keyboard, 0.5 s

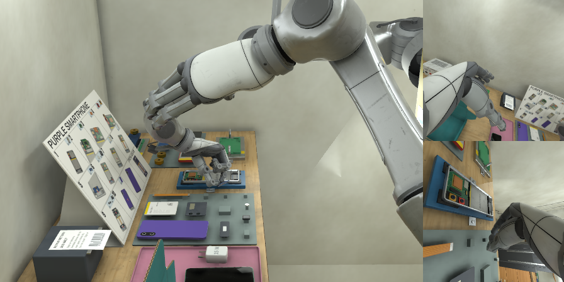R 1 609 1248, 40 86 -31, 66 -4 75, 0, tips 18 42 123, 19 61 125, 7 47 73, -10 44 65. L -38 212 720, -33 62 71, 89 -5 46, 104, tips 9 10 133, 25 -112 135, 7 -113 135, -11 -113 131. Base. Camera 653, -1 36 93, 100 4 0

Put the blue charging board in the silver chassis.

R> d7 r5 w14 i6 e20 j4
